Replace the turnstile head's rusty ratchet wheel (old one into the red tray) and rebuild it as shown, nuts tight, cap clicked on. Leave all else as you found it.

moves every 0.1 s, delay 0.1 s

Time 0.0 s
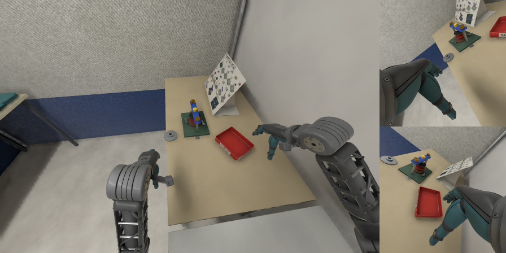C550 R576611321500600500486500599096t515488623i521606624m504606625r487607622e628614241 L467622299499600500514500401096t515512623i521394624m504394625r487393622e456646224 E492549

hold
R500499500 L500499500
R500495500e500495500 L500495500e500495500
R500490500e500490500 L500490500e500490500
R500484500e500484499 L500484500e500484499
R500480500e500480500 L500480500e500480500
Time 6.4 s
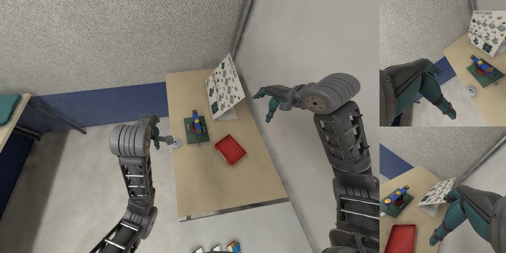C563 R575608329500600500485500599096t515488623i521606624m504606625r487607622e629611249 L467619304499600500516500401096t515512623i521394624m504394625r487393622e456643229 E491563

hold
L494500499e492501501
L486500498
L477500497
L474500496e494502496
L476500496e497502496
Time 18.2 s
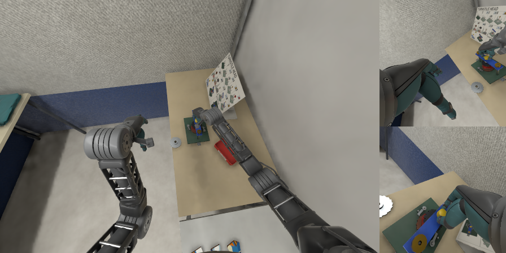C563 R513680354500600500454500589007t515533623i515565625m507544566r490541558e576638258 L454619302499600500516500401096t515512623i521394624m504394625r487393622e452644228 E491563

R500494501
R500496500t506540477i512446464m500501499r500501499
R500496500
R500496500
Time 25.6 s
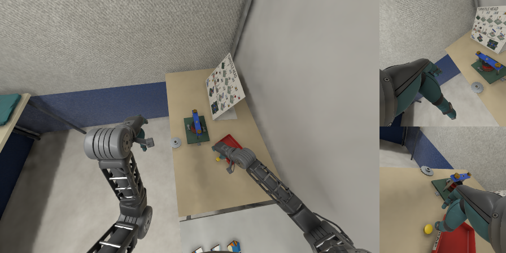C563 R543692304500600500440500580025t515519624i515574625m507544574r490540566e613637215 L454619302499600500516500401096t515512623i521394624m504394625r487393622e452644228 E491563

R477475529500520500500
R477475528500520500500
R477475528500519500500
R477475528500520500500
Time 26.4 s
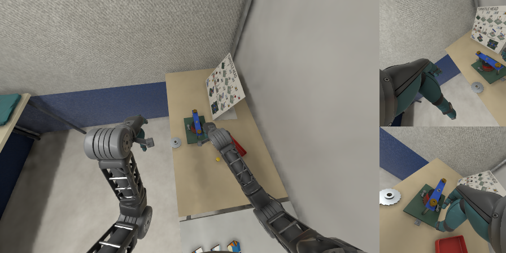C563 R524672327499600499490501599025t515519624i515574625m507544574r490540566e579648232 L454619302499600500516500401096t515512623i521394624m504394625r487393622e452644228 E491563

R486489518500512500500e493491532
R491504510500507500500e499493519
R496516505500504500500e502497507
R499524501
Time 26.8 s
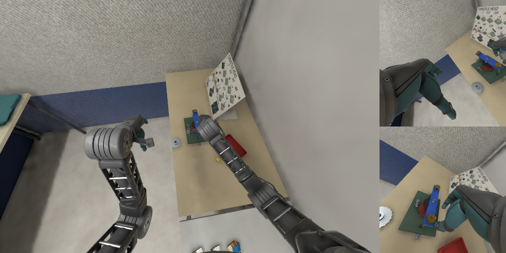C563 R518668335500600500508500600025t515519624i515574625m507544574r490540566e576645245 L454619302499600500516500401096t515512623i521394624m504394625r487393622e452644228 E491563

R499522500
R500513500
R500505500
hold
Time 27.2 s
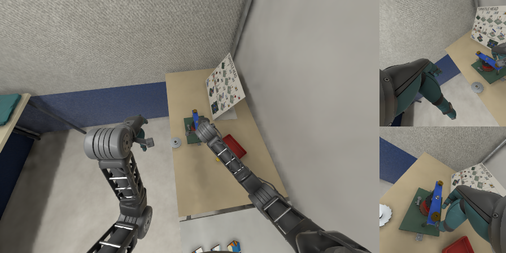C563 R518676335500600500509500600025t515519624i515574625m507544574r490540566e576645244 L454619302499600500516500401096t515512623i521394624m504394625r487393622e452644228 E491563

hold
R498505500
R495509500
R495512500e500499501
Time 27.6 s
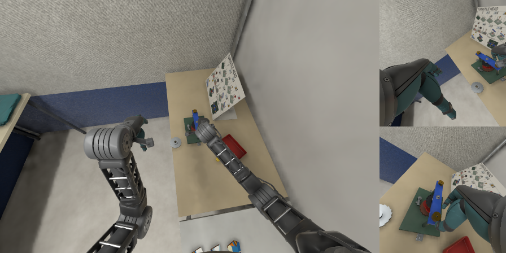C563 R517677335500600500509500600025t515519624i515574625m507544574r490540566e576645244 L454619302499600500516500401096t515512623i521394624m504394625r487393622e452644228 E491563

R497511499e505498503
R500507494
R498503487
R494501486e503502495
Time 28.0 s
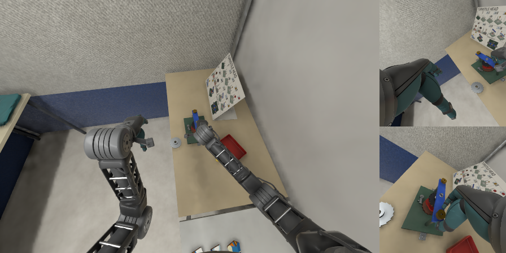C563 R516681334500600500509500600025t515519624i515574625m507544574r490540566e577645244 L454619302499600500516500401096t515512623i521394624m504394625r487393622e452644228 E491563

R491500490e502500501
R490500492i501495500e500499502
R491500489i501493500
R494501484i501491500
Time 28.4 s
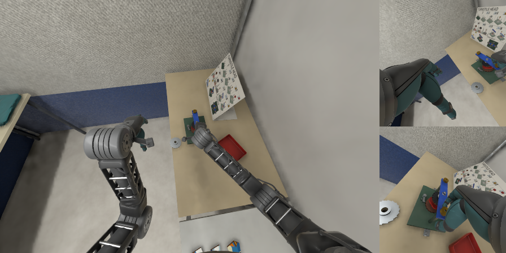C563 R513680330500600500509500600028t515519624i514581626m507544574r490540566e578645243 L454619303499600500516500401096t515512623i521394624m504394625r487393622e452644228 E491563

R500501481i501489500
R515502480i500487499
R528501485i499490499
R526500503i499497499
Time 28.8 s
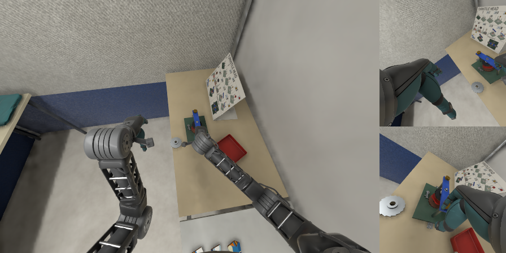C563 R515681323500600500509500600023t515519624i516570625m507544574r490540566e580646239 L454619302499600500516500401096t515512623i521394624m504394625r487393622e452644228 E491563

R511499519i500503500
R498500523i500505500
R493500516
R488499511i500508501
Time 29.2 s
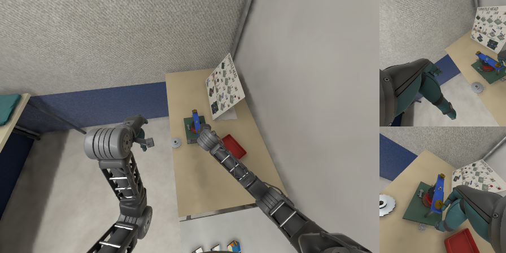C563 R520681328500600500509500600022t515519625i515568624m507544574r490540566e583645240 L455619302499600500516500401096t515512623i521394624m504394625r487393622e452644228 E491563

R484499508i500508501
R483499502
R486500496
R489500492i502496500
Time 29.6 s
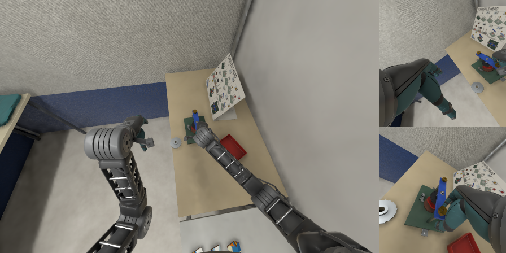C563 R515681331500600500509500600028t515519625i514580626m507544574r490540566e579645243 L454619302499600500516500401096t515512623i521394624m504394625r487393622e452644228 E491563

R492500489i501494500
R495501485i501492500
R499501481i500490500
R513501480i500488499e517502487
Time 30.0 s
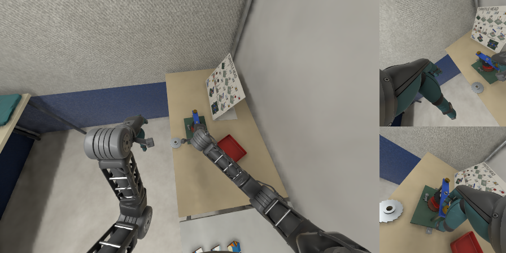C563 R512680327500600500509500600029t515519624i516582626m507544574r490540566e577646242 L454619303499600500516500401096t515512623i521394624m504394625r487393622e452644228 E491563

R527501484i499488499e526500487
R528501502
R513500519i499501500
R498500523i499504500
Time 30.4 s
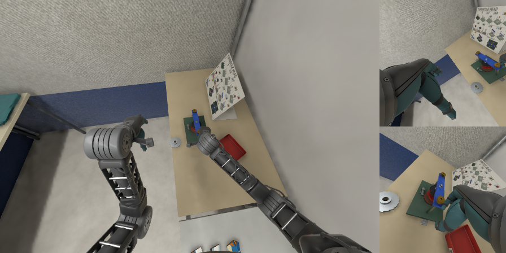C563 R520680324500600500509500600023t515519624i516569625m507544574r490540566e584646238 L455619302500600500516500401096t515512623i521394624m504394625r487393622e452644228 E491563

R492499516i499505500
R488499509i500507501
R485499507i501506501
R483499502
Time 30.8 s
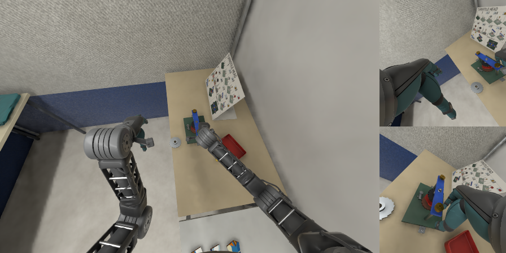C563 R518680331500600500510500600026t515519625i514577626m507544574r490540566e581645243 L455619302499600500516500401096t515512623i521394624m504394625r487393622e452644228 E491563

R486500497
R489500492i502496500
R491501488i502494499
R494501484i501492499
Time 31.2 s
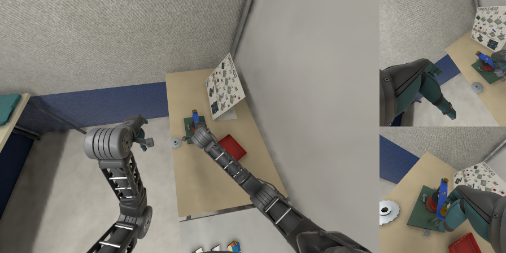C563 R513680330500600500509500600028t515519624i515581626m507544574r490540566e578645244 L454619303499600500516500401096t515512623i521394624m504394625r487393622e452644228 E491563

R499501481i500490499
R514501480i499489499
R527501484i499491499
R527501502i499495499
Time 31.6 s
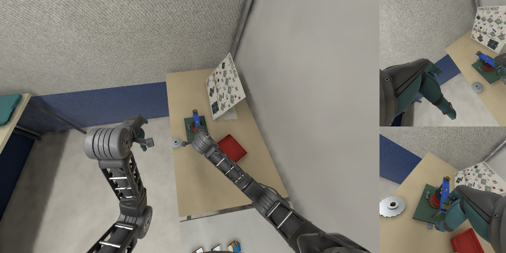C563 R515680323500600500509500600023t515519624i517571625m507544574r490540566e580646240 L454619302499600500516500401096t515512623i521394624m504394625r487393622e452644228 E491563

R513500518i499501500
R498499523i499504501
R492499516i499506501
R488500510i500509501e491498512
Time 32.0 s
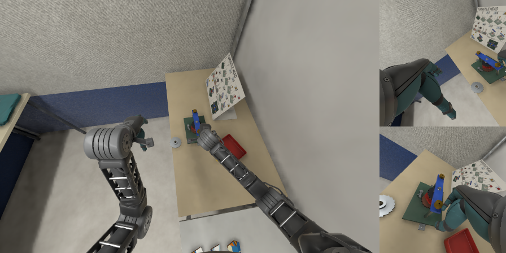C563 R520680329500600500509500600022t515519625i515569625m507544574r490540566e583645240 L455619302499600500516500401096t515512623i521394624m504394625r487393622e452644228 E491563

R485500506
R484500501i502502501
R486500496
R489500492i502496500
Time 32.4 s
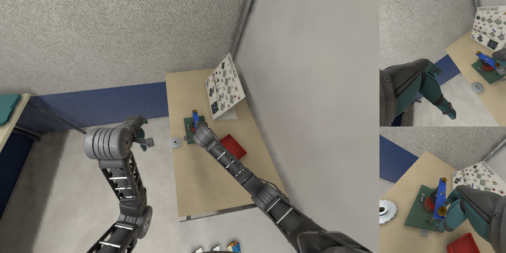C563 R515680331500600500509500600028t515519624i515580626m507544574r490540566e579645244 L454619302499600500516500401096t515512623i521394624m504394625r487393622e452644228 E491563

R492501489i501494500
R495501485i500493499
R499501481i500490499e500504484
R514501480i499489499e510504480
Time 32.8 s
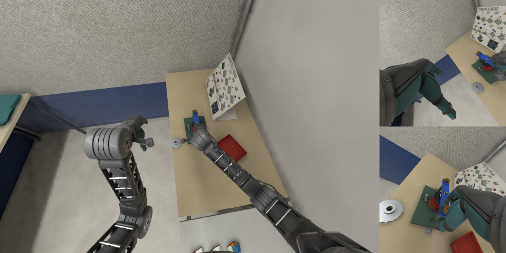C563 R512680327500600500509500600028t515519624i516581626m507544574r490540566e578646242 L454619303499600500516500401096t515512623i521394624m504394625r487393622e452644228 E491563

R527501484i499490499
R528501502i498495499
R513500519i499500500
R498499523i499503500
